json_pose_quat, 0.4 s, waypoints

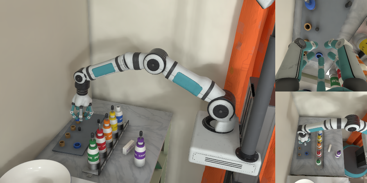R 779 -25 133, 7 0 -100, -83 56 -6, 38, tips 0 -27 146, 25 -8 146, 16 22 146, -15 22 146, -26 -8 147. Base. Camera 139 1166 995, 23 -85 -46, -96 -28 4
{"arm": {"position": [0.779, -0.025, 0.133], "rotation": [0.034, -0.471, 0.881, -0.016], "gripper": 0.038, "thumb": [0.000, -0.027, 0.146], "index": [0.025, -0.008, 0.146], "middle": [0.016, 0.022, 0.146], "ring": [-0.015, 0.022, 0.146], "little": [-0.026, -0.008, 0.147]}, "base": [0.000, 0.000, 0.000]}

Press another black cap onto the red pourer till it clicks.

{"arm": {"position": [0.815, -0.054, 0.084], "rotation": [0.024, -0.500, 0.865, -0.018], "index": [0.026, -0.008, 0.146], "ring": [-0.015, 0.021, 0.146]}}
